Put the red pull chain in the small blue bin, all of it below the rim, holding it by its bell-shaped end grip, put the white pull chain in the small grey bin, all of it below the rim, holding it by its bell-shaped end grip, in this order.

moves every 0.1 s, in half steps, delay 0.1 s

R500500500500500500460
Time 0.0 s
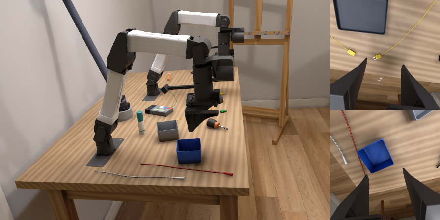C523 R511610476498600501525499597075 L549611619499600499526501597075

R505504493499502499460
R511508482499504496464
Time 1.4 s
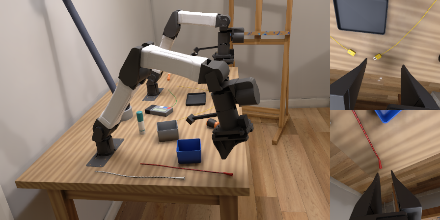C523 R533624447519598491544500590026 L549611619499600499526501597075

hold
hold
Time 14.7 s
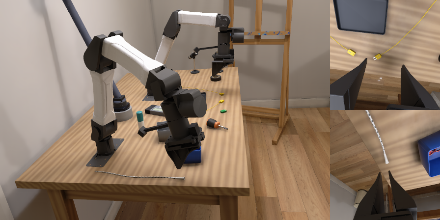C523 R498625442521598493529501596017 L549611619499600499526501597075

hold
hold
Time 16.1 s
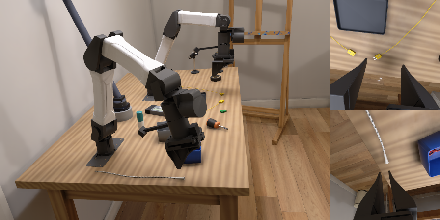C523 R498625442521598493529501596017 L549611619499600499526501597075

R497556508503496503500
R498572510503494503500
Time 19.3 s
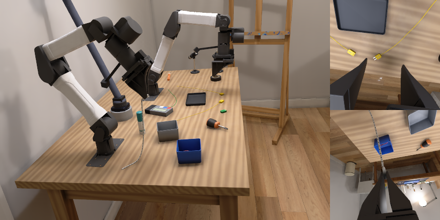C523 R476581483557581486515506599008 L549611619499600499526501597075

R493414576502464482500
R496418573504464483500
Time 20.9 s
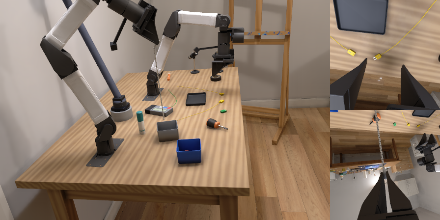C523 R491547515573564522471500596008 L549611619499600499526501597075

R508492506
hold
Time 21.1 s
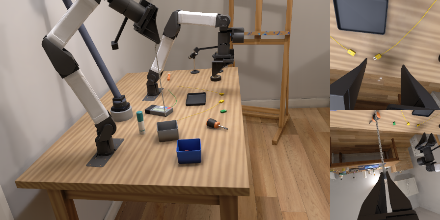C523 R491547515573564522471500596008 L549611619499600499526501597075

hold
hold
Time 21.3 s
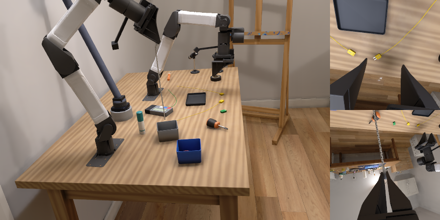C523 R492547515573564522471500596008 L549611619499600499526501597075

hold
hold
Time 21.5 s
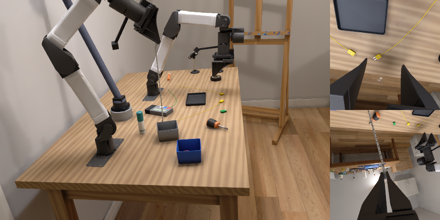C523 R492547515573564522471500596008 L549611619499600499526501597075

hold
hold
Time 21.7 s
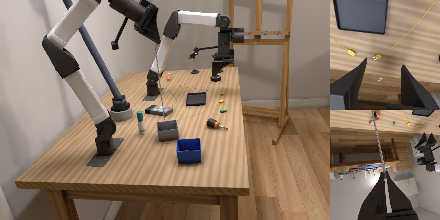C523 R492547515573564522471500596008 L549611619499600499526501597075

hold
hold
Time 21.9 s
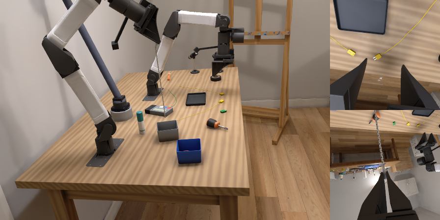C523 R492547515573564522471500596008 L549611619499600499526501597075

hold
hold
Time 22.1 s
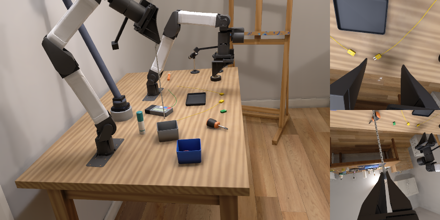C523 R492547515573564522471500596008 L549611619499600499526501597075

hold
hold
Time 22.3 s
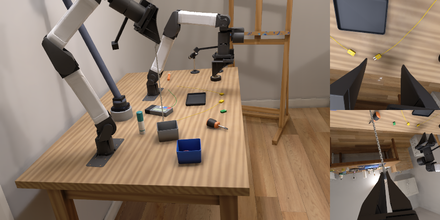C523 R492547515573564522471500596008 L549611619499600499526501597075

hold
hold
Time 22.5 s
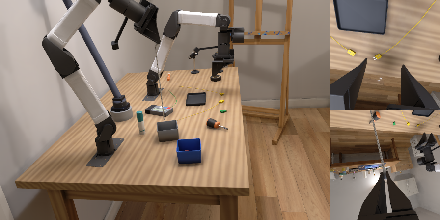C523 R492547515573564522471500596008 L549611619499600499526501597075

hold
hold
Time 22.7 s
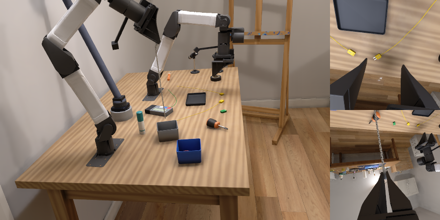C523 R492547515573564522471500596008 L549611619499600499526501597075

hold
hold
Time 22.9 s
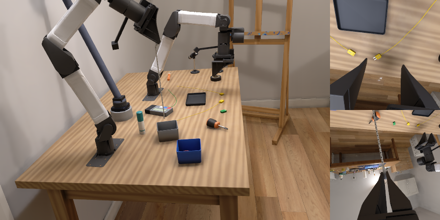C523 R492547515573564522471500596008 L549611619499600499526501597075

hold
hold
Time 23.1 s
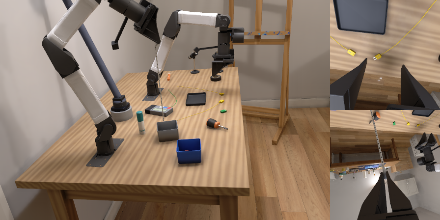C523 R492547515573564522471500596008 L549611619499600499526501597075

hold
hold
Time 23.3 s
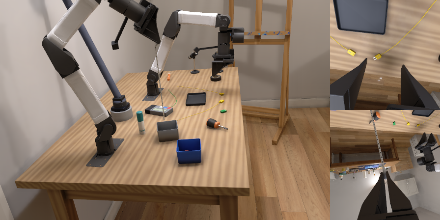C523 R492547515573564522471500596008 L549611619499600499526501597075

hold
hold
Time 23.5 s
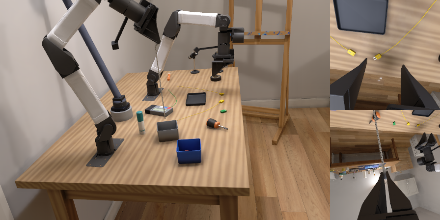C523 R492547515573564522471500596008 L549611619499600499526501597075

hold
hold
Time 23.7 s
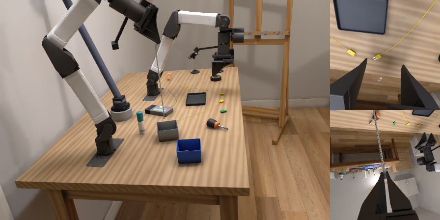C523 R492547515573564522471500596008 L549611619499600499526501597075

hold
hold
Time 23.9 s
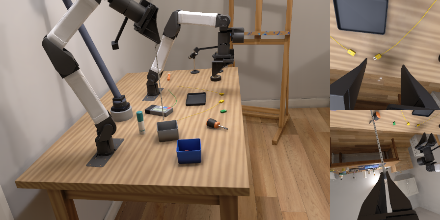C523 R492547515573564522471500596008 L549611619499600499526501597075

hold
hold
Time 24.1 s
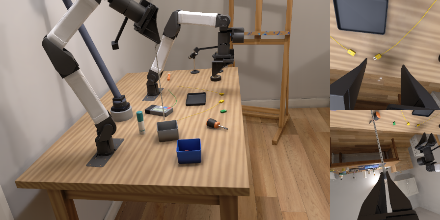C523 R492547515573564522471500596008 L549611619499600499526501597075

hold
R507496505
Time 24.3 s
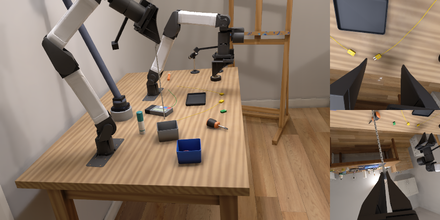C523 R492547515573564522471500596008 L549611619499600499526501597075

R510502505501500499500
R511508503
R510516502500500503500
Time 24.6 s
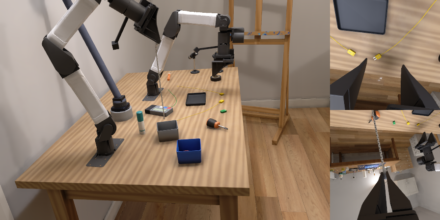C523 R492547515574564522471500596008 L549611619499600499526501597075

R510524502
R508532500500498506500
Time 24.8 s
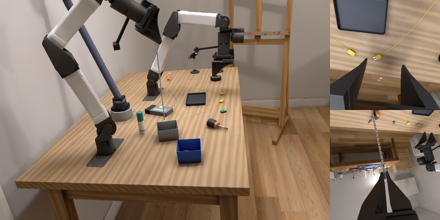C523 R493548515573564522471500596008 L549611619499600499526501597075

R507554499498498510500
R506578497496498514500
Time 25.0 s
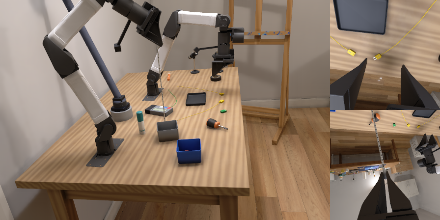C523 R494550516572566522471500596008 L549611619499600499526501597075

R503604497495500518500
R501622499493500522500
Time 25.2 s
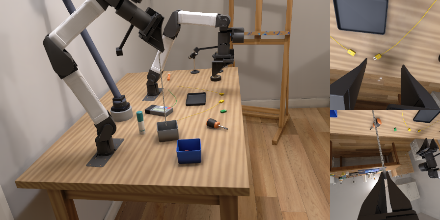C523 R494556515569569522470500596008 L549611619499600499526501597075

R500634500492500524500
R496638498492500524500
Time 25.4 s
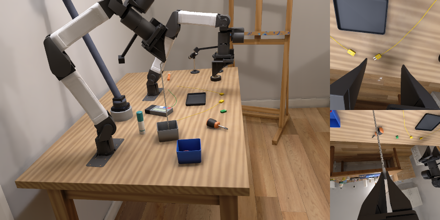C523 R494566515564574520471500596008 L549611619499600499526501597075

R489638499493500525500
R480636499493500525500
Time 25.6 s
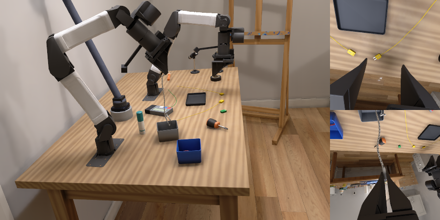C523 R494578516559579518470500596008 L549611619499600499526501597075

R475634496493500525500
R472636496493500525500
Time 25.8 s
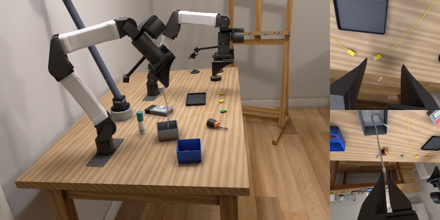C523 R493590516552584516470500596008 L549611619499600499526501597075

R475636496493500525500
R480634499493500525500
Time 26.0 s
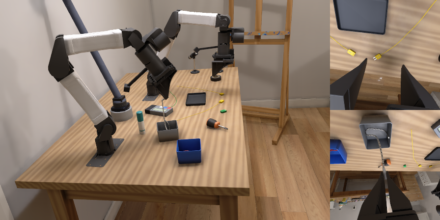C523 R491601515546588514470500595008 L549611619499600499526501597075

R487628501492500524500
R492616500493500522500
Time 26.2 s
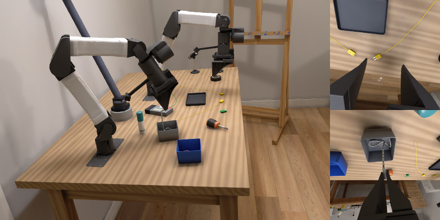C523 R490609515541590513470500595008 L549611619499600499526501597075

R494598500495500518500
R496580498495500515500
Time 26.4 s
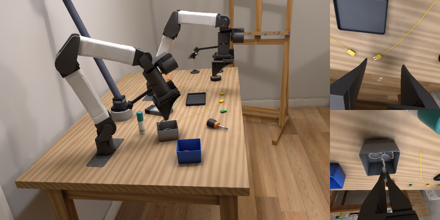C523 R489622515534593511470500595008 L549611619499600499526501597075

R496558498497500511500
R496540498
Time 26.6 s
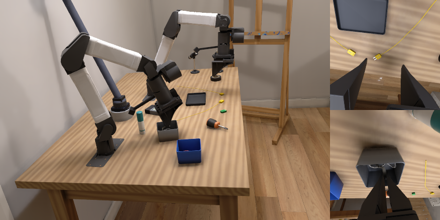C523 R489629515530595509470500595008 L549611619499600499526501597075

R496526501498500504500
hold
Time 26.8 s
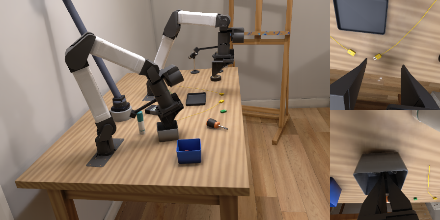C523 R489632515528596509470500595008 L549611619499600499526501597075

hold
hold
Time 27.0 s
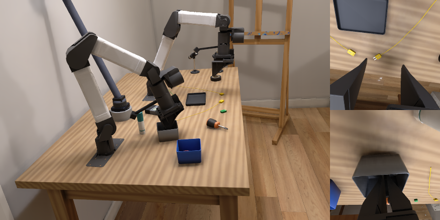C523 R489633515527596508470500595008 L549611619499600499526501597075

R496508498500500503510
hold
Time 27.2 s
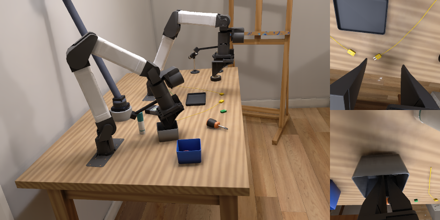C523 R489633515527596509470500595008 L549611619499600499526501597075

hold
hold
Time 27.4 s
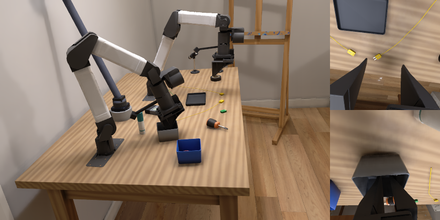C523 R489633515527596508470500595018 L549611619499600499526501597075

R497506500
hold
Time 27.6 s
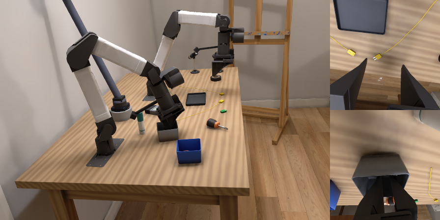C523 R489633515527596508470500595018 L549611619499600499526501597075

hold
R499480499
